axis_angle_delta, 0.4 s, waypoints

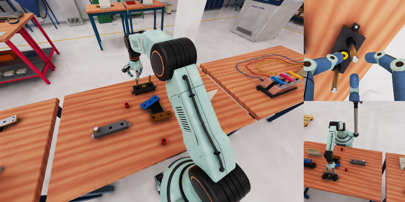R 660 75 162, 15 1 -99, 99 -1 15, 43, tips 0 -30 146, 26 15 146, -26 15 147. Base. Head -20 52. Camera 41 184 658, 58 -21 -78, -35 -94 0

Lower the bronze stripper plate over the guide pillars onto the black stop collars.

position: -7.8 -2.4 -0.2; rotation: 0.11 -0.99 -0.12 12.7; gripper: 12.3; thumb: 0.0 -4.0 0.1; index: 3.5 2.1 0.1; middle: -3.5 2.0 0.0
base: 0.0 0.0 0.0
